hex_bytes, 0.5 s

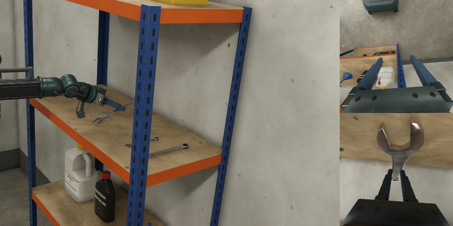R -144 536 1497, 71 45 54, -62 1 79, 22. L -700 666 1657, 0 100 0, -62 0 78, 80. Camera 1702, 3 34 94, 100 -9 0

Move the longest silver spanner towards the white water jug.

7F7A5C8077FE7E3803FFA800800800800800800000
